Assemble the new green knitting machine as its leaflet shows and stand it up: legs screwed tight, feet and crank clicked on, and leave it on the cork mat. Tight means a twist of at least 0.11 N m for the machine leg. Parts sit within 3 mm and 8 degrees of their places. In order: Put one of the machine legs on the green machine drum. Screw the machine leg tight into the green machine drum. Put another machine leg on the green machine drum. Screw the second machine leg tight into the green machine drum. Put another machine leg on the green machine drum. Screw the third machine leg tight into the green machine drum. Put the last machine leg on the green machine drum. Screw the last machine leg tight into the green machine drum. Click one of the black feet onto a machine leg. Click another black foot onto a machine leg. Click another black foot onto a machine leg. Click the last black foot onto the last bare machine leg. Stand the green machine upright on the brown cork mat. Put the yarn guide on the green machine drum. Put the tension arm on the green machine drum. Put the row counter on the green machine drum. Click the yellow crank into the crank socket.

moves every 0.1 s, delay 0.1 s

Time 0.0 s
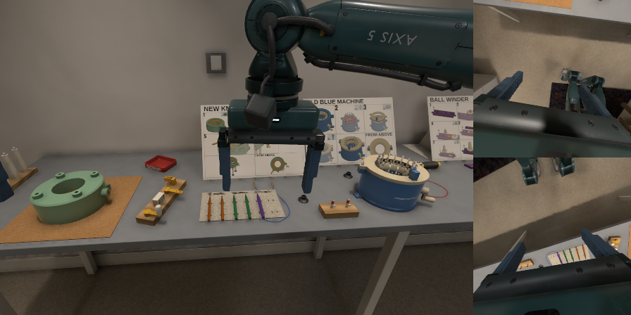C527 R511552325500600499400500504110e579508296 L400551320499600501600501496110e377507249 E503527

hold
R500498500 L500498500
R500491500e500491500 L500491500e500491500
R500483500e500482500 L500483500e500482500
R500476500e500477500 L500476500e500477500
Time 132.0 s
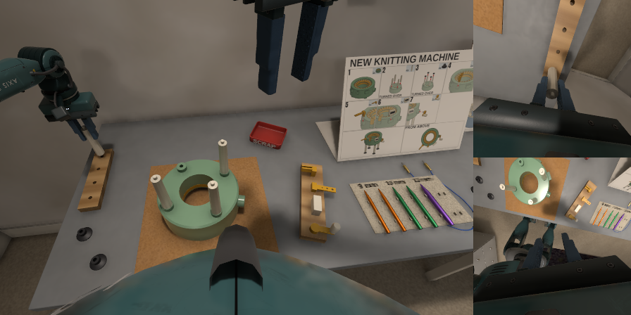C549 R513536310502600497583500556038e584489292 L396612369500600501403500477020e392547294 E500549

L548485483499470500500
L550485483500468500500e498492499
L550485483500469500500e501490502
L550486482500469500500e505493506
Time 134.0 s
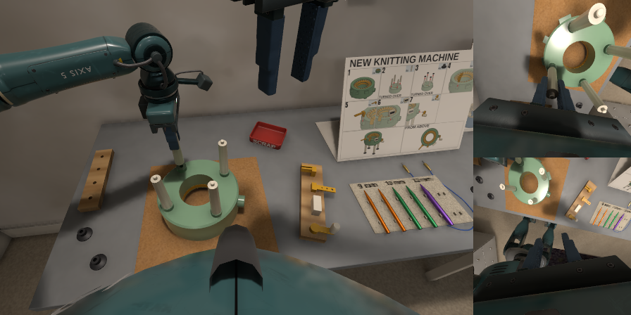C549 R513536310502600497583500556038e584489292 L463595346501600500512500401020e402542303 E500549

L500503499
L500503500
L500504501
L500504500500504500500
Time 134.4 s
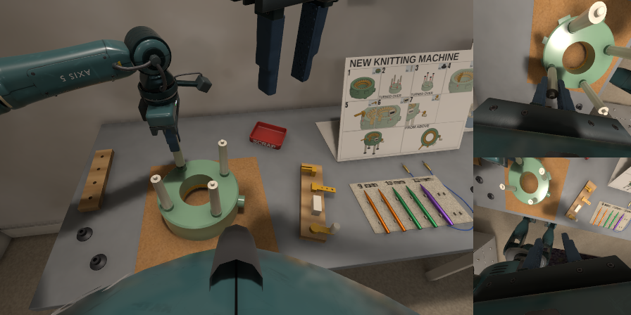C549 R513536310502600497583500556038e584489292 L463596346502600500512500401020e401542302 E500549

L500503500500524499500
L499501500499546499500
L500501500498557500500e503497502
L500501500498559500500
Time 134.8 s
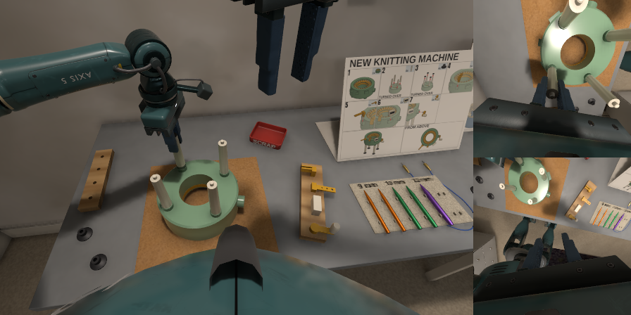C549 R513536310502600497583500556038e584489292 L463597346502600501478501402020e401543302 E500549

L500501500498559500500
L500501500498559500500
L501501500498559500500
L501501500498560500500
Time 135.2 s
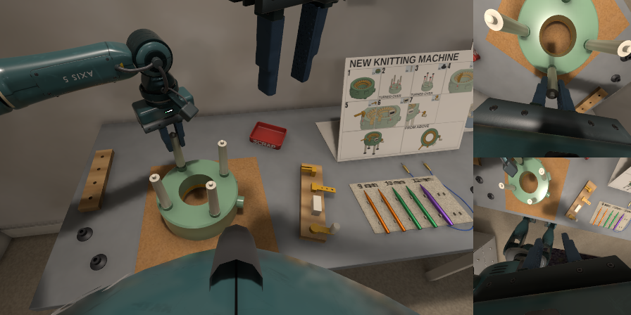C549 R513537310502600497583500556038e584489292 L463598346501600500412501452020e402542303 E500549

L501501500498560500500
L501501500498559500500
L502501500498560500500
L502501499498559500500e503495502
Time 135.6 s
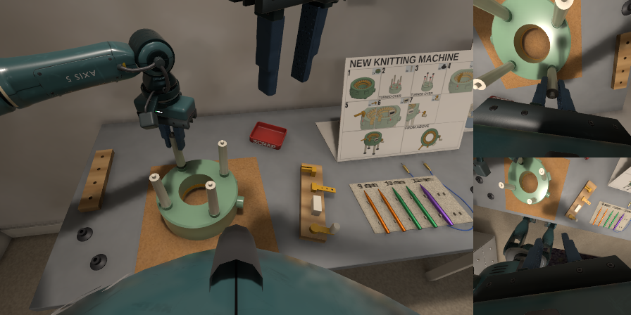C549 R513537310502600497583500556038e584489292 L463598346500600499407500537020e403542303 E500549

L501501499498560500500
L501501499498559500500
L501501498498559500500
L501501498498560500500
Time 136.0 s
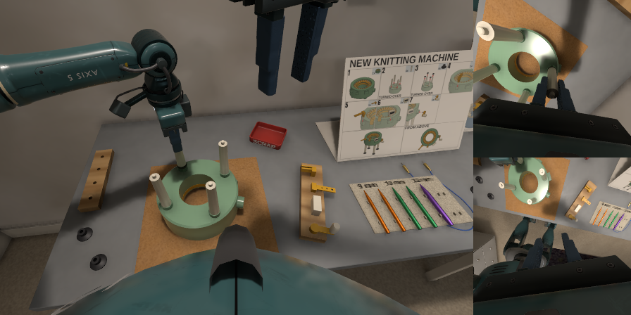C549 R513537310502600497583500556038e584489292 L464598346498600500468499595020e403541303 E500549

L501501499498560500500
L501501499498559500500
L501501498498559500500
L500501498498560500500
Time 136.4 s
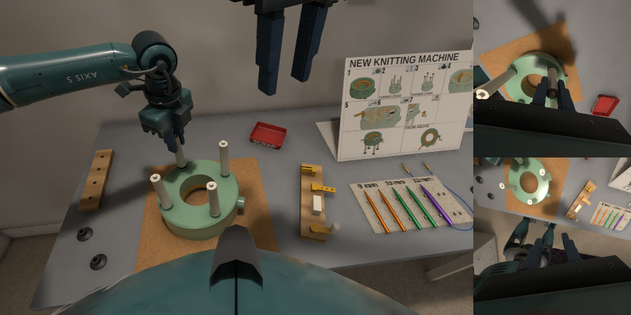C549 R513536310502600497583500556038e584489292 L464598346498600502551499586019e403541303 E500549

L500501498498560500500
L499501499498559501500
L499501499498558501500
L499501499498559501500e501496501
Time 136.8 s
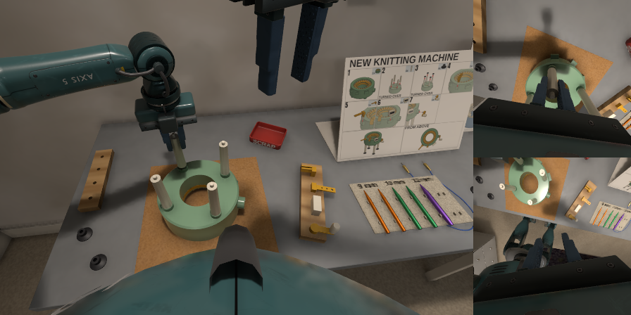C549 R513537310502600497583500556038e584489292 L464598346500600504599499516020e402541302 E500549

L498501499498560501500
L498501499498556501500
L498501499498535501500
hold
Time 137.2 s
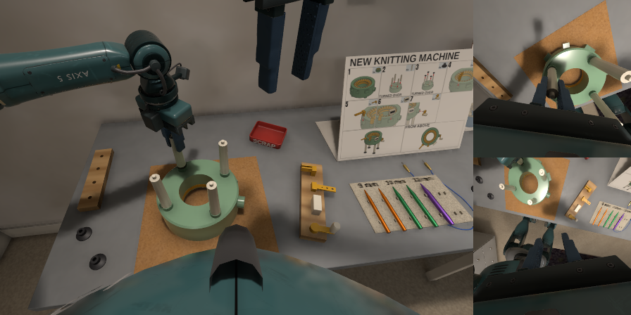C549 R513536310502600497583500556038e584489292 L464597346502600503578500437020e401540302 E500549

L499501500499502501500
hold
L499501500499500501510
hold
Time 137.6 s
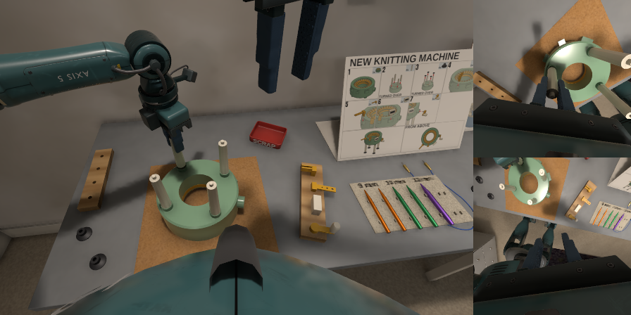C549 R513536310502600497583500556038e584489292 L464597346502600502570500428019e401540302 E500549

hold
hold
L501499500500496500500
L501498501500477500500
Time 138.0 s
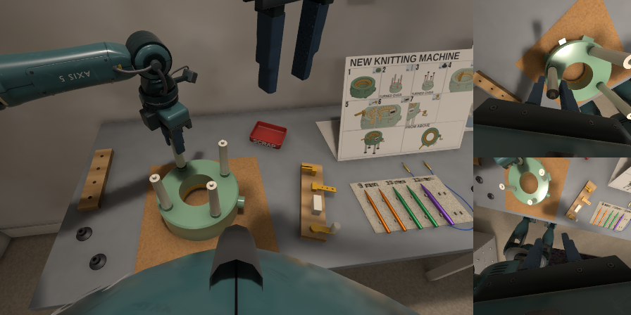C549 R513536310502600497583500556038e584489292 L463598346501600501570500428030e401540302 E500549

L501498501501456501500
L500499501501446501500
L500500501501444501500
L500500501500443500500
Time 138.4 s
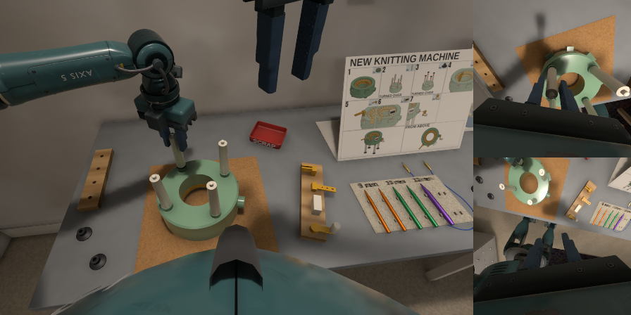C549 R513536310502600497583500556038e584489292 L464597346500600502596500473030e402540303 E500549

L500500500501444500500
L499500500501443501500e500497500
L500500500501443501500
L500500500500443500500
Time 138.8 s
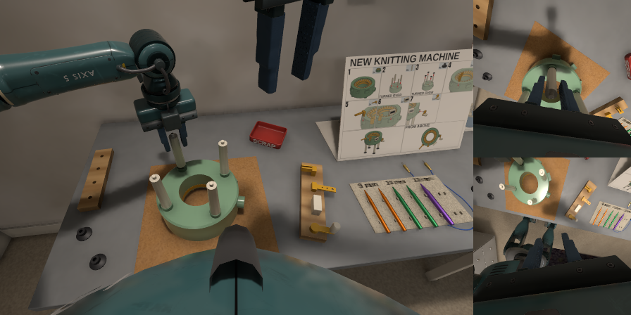C549 R513536310502600497583500556038e584489292 L463597346499600502585500553030e402540303 E500549

L500501499500443500500
L499500500501444501500
L500499500501443501500
L500499500501443501500
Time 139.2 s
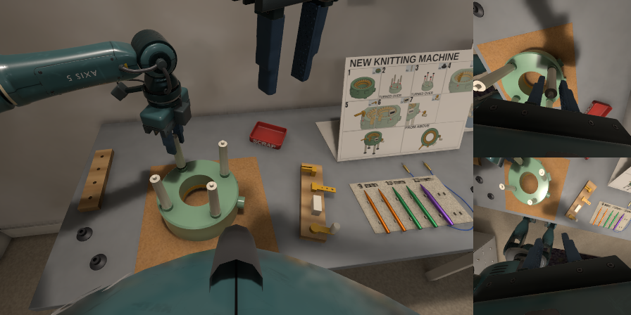C549 R513536310502600497583500556038e584489292 L463598346498600500518500598030e403541303 E500549

L500500499501443501500
L500500500501443501500e500499500
L500500500501443500500
L501500500501443500500
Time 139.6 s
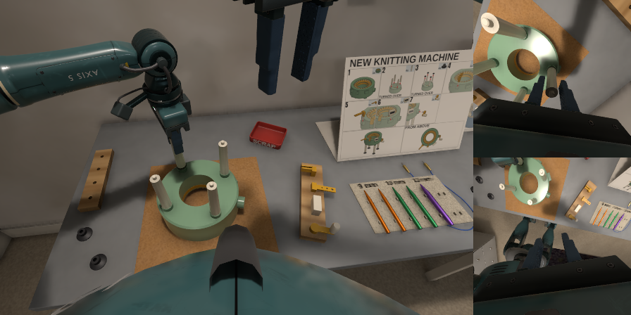C549 R513536310502600497583500556038e584489292 L463598346498600499439500580030e403541303 E500549

L501501499500443500500
L500500500500443501500
L500500500500443501500
L500500500501444501500e498497499
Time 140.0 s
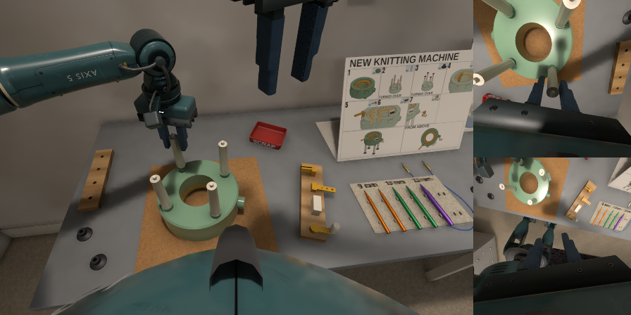C549 R513536310502600497583500556038e584489292 L464598346500600498400500508030e403542303 E500549

L500500500501443501500
L501500500501443501500
L501500500501443500500
L500500500501443500500
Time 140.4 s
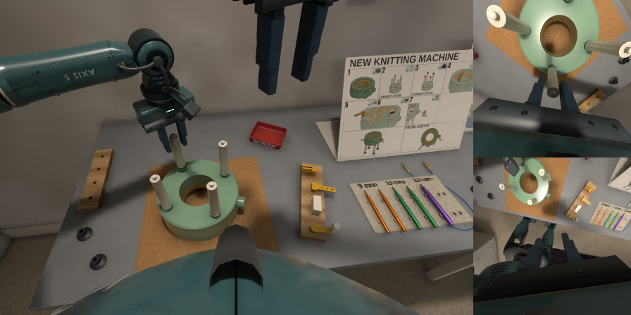C549 R513536310502600497583500556038e584489292 L464598346501600499426500432030e402541303 E500549

L500500500500442501500
L500500500500443501500
L500500501501448500500
L500500501501467500500
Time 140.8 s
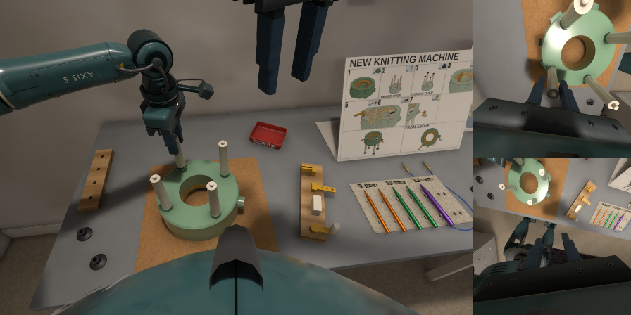C549 R513536310502600497583500556038e584489292 L464598346502600500501500400030e402542302 E500549

L500500500
L500500500499498500500
hold
hold
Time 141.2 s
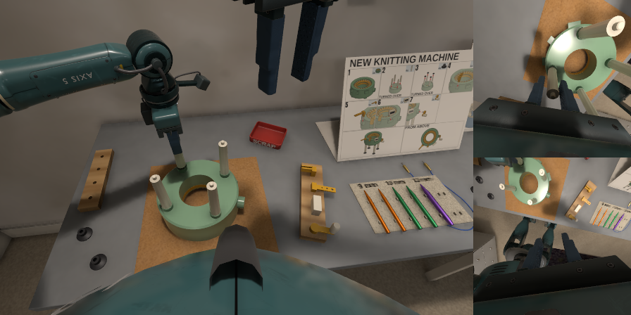C549 R513536310502600497583500556038e584489292 L464598346502600501530500405030e402543302 E500549

L500500500500500500482
hold
hold
hold
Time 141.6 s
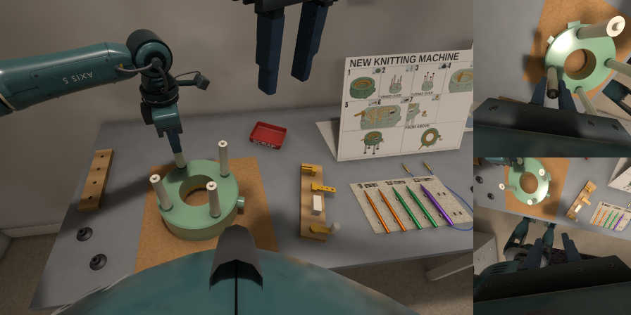C549 R513536310502600497583500556038e584489292 L464598346502600500531500405020e402543302 E500549

L500500500500504500500
L500500500500523500500
L500500500500544500500
L500501500500555499500e501495501
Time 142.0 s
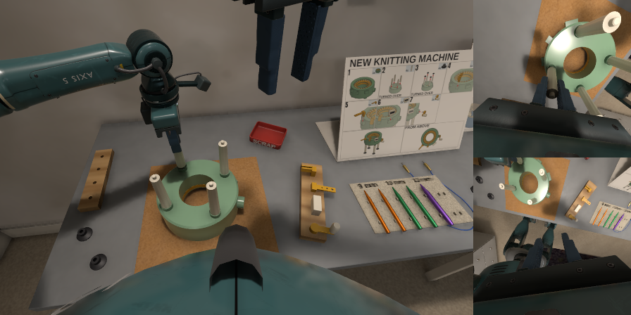C549 R513536310502600497583500556038e584489292 L464598346502600500518500402020e402543302 E500549

L500501500499556499500
L500501500499557499500
L500501500499557499500
L500500499498558499500
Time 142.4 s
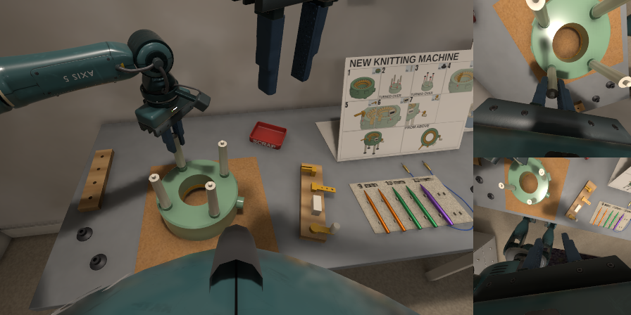C549 R513536310502600497583500556038e584489292 L464598346501600500441501419020e402541303 E500549

L500500499498557499500
L501500499498556499500
L501500499498557500500
L500500499498557500500
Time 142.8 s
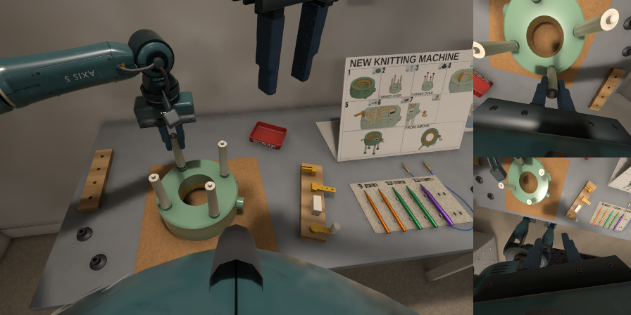C549 R513536310502600497583500556038e584489292 L464598346501600499401500490020e402542303 E500549

L500500499498557500500
L500500500498557500500
L500500500498557500500
L499500500499557500500
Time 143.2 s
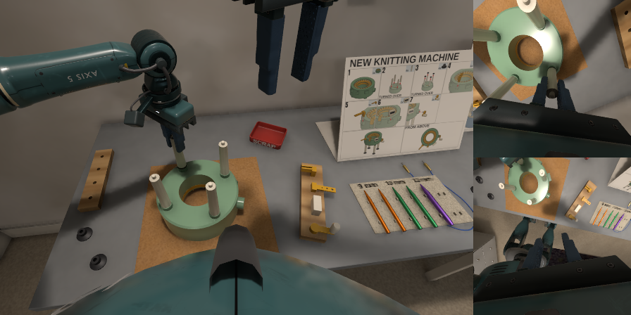C549 R513536310502600497583500556038e584489292 L464598346499600499425500566020e403542303 E500549

L499500500499557499500e501496501
L500500500498557499500
L500500499498556500500
L500500499498557500500
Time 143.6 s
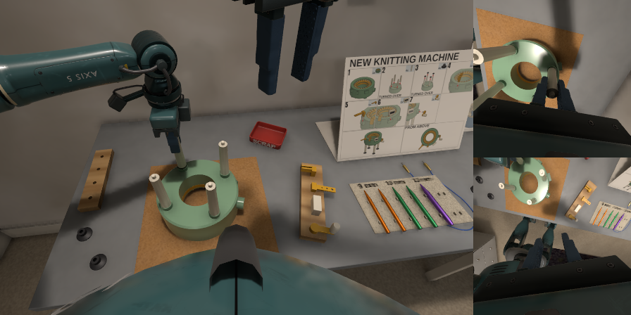C549 R513536310502600497583500556038e584489292 L463598346498600501499499600020e403541303 E500549

L500500500498557500500
L500500500498557500500
L500501500498557500500
L500501499498556500500
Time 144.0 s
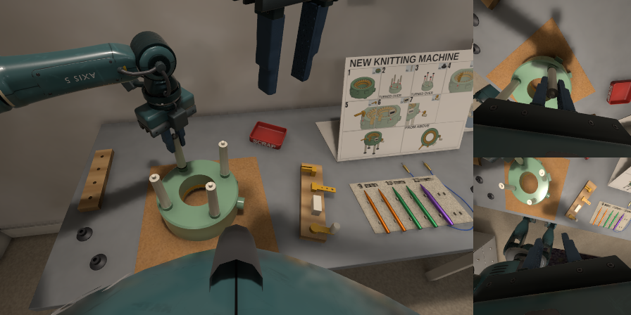C549 R513536310502600497583500556038e584489292 L464598346499600503573499568020e402541303 E500549

L500501499498556500500
L499501499498556501500e500497500
L499501499498557501500
L499501499498557501500
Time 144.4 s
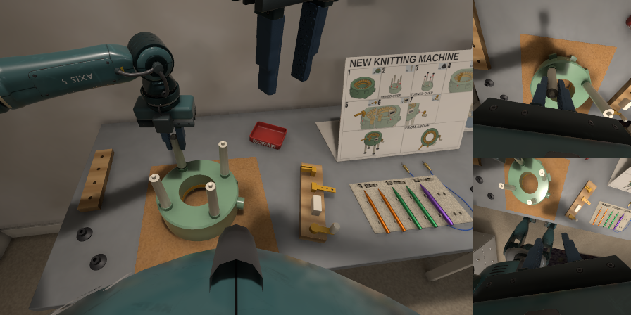C549 R513537310502600497583500556038e584489292 L464598346501600504600499493020e401541302 E500549

L499501500498553501500
L499500500498535501500
L499500500499513501500
hold
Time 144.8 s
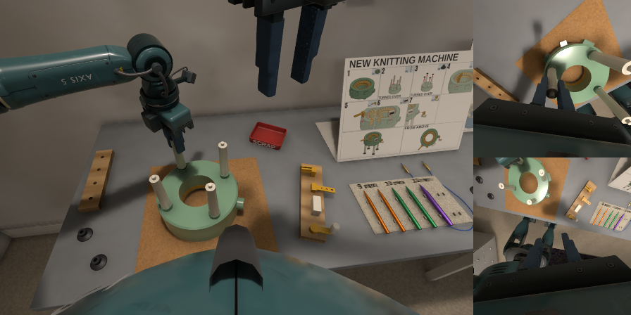C549 R513537310502600497583500556038e584490292 L464599346502600502572500430020e401541302 E500549

hold
L499500500499500501510
hold
L500500500
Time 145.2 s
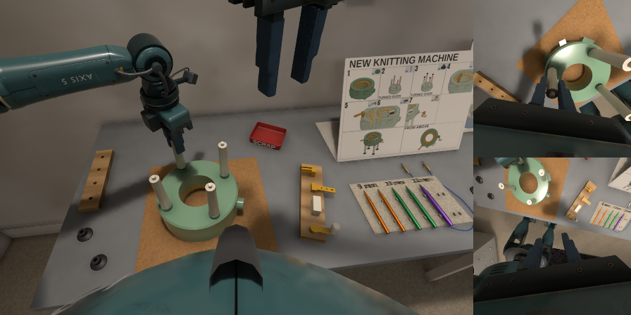C549 R513537310502600497583500556038e584490292 L463599346502600502570500429027e401541302 E500549

hold
L501500500500487500500
L501500500501465500500
L500500500501450501500
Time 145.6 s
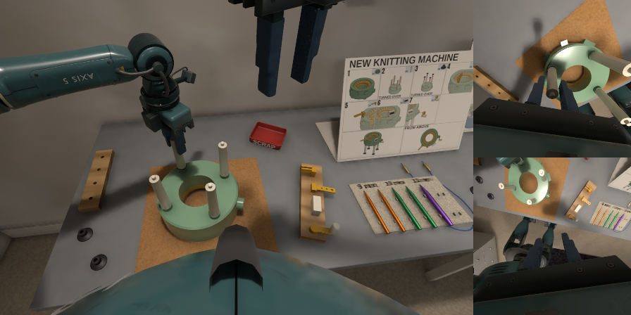C549 R513537310502600497583500556038e584490292 L464599346501600502579500439030e402541302 E500549

L500500500501444501500
L500500500501443500500e501497501
L500500500500443500500
L499500500500444500500
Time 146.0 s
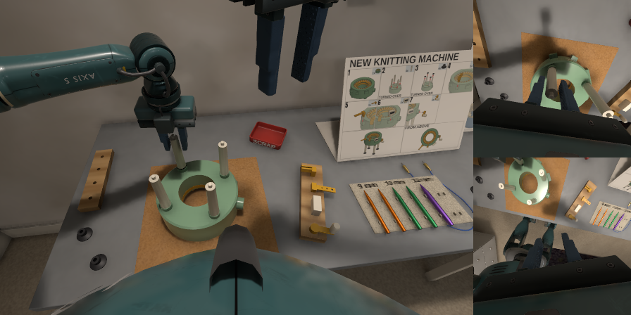C549 R513536310502600497583500556038e584489292 L464598346499600502599500515030e402540303 E500549

L500500500501443501500
L500500499501443501500
L500500500501443501500
L500500500501443500500
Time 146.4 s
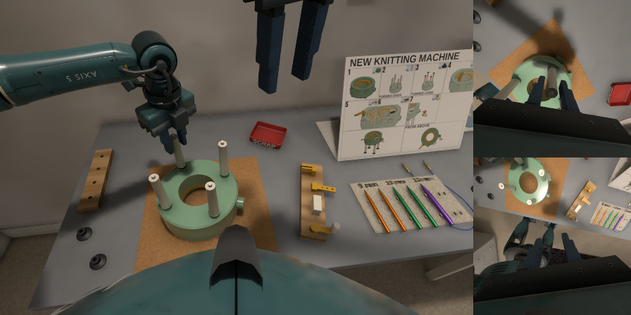C549 R513536310502600497583500556038e584489292 L463598346498600501555500583030e403540303 E500549

L500500500501443500500
L500500499500443500500
L500500500500444501500
L500500500501443501500e500498500
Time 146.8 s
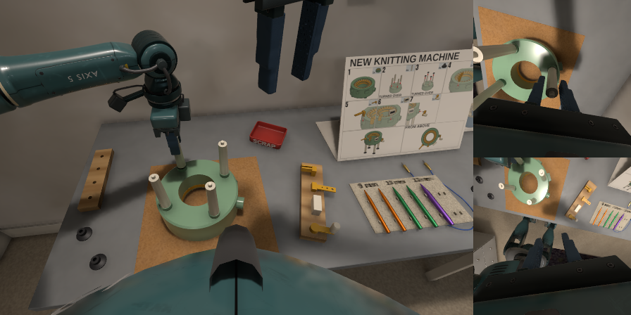C549 R513536310502600497583500556038e584489292 L463598346498600499476500597030e403541303 E500549

L500500500501443501500
L500500499501443501500
L500500500500444500500
L500500500501443500500
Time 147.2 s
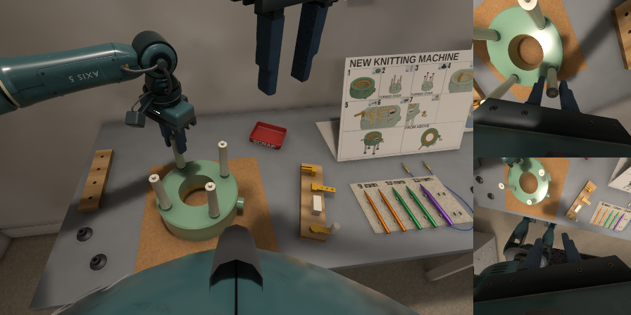C549 R513536310502600497583500556038e584489292 L464598346499600498412500548030e403541303 E500549

L500500500501443501500
L501500499500443501500
L501500500500444501500
L500500500501443501500e498497499
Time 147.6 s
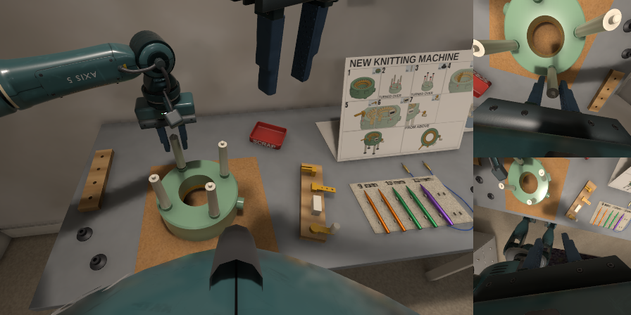C549 R513536310502600497583500556038e584489292 L464598346501600498405500468030e403543303 E500549

L500500500501442501500
L500500501501442500500
L500501501500443500500
L500500500500444501500
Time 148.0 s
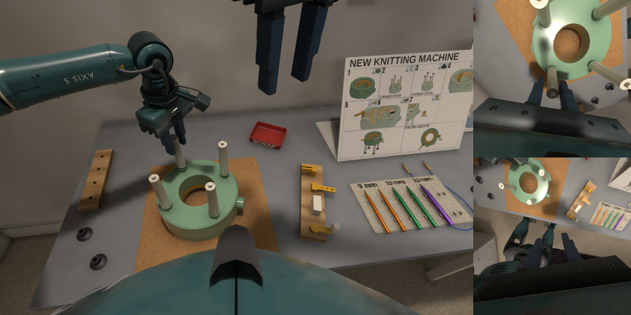C549 R513536310502600497583500556038e584489292 L464598346502600500461501408030e402542302 E500549

L500500500500443501500
L500500500501456501500
L500500500501477500500
hold
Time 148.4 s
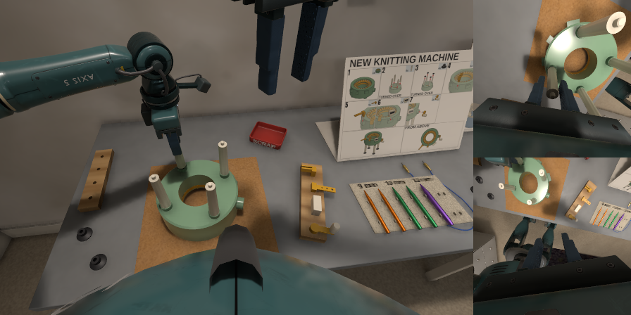C549 R513536310502600497583500556038e584489292 L464598346502600501529501404030e402543302 E500549

hold
L500500500499501500482
hold
L500500500500500500500
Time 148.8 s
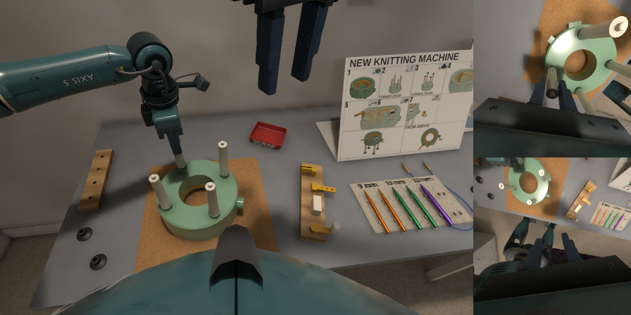C549 R513536310502600497583500556038e584489292 L464598346502600501531500405021e402543302 E500549

hold
L500500500500504500500
L500500500500523500500
L500500500500544500500
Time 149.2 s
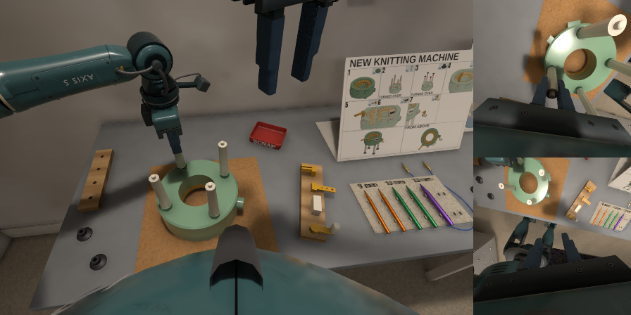C549 R513536310502600497583500556038e584489292 L464598346502600501525500403020e402543302 E500549

L500500500499555499500
L500500500499557499500
L500500500499556499500e501495501
L501500499498557499500
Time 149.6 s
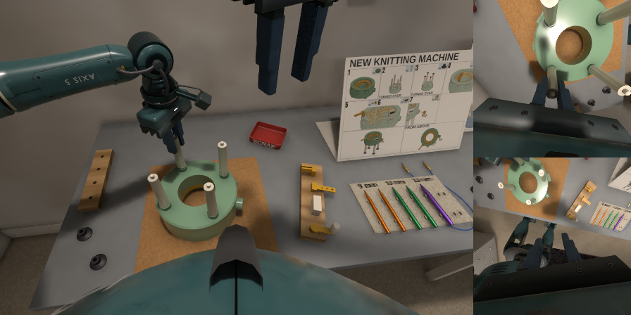C549 R513536310502600497583500556038e584489292 L464598346501600500450501414020e402543302 E500549

L501500500498557499500
L500500499498557499500
L500500499498557499500
L500500499498555500500
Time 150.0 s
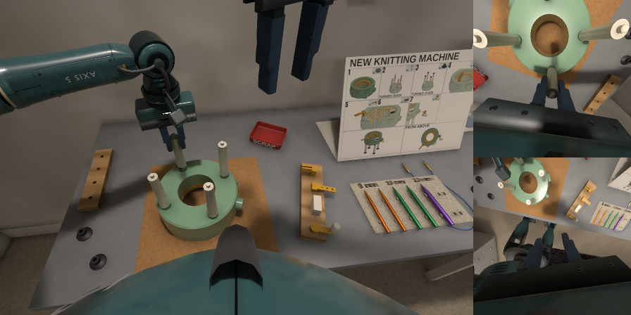C549 R513536310502600497583500556038e584489292 L464598346501600499402500479020e402542303 E500549

L500500499498541500500
L500500499499527500500
L500500500499521500500
L500500500499519500500
